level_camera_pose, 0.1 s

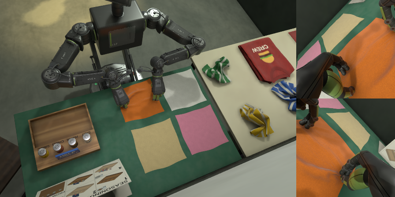R -13 1201 549, 0 100 -1, 56 -1 -83, 0, tips 15 42 123, 23 53 125, 6 54 124, -10 43 56, -22 42 51. L 171 1201 616, 0 100 -1, -18 1 98, 39, tips 15 -15 125, 23 -72 125, 7 -65 126, -10 -41 66, -21 -39 59. Base. Camera 1216, 10 89 44, 99 -11 0
R497800387500600499556499417000t500500500i500500500m500500500r500500500l500500500 L543800404500600499482501598039t500500500i500500500m500500500r500500500l500500500 B500500500

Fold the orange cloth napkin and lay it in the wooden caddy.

Rt501505498i499495498m500499500l501500500 L543802404501600500482500598018t501482497i500507499m499508497r500500498l501500498
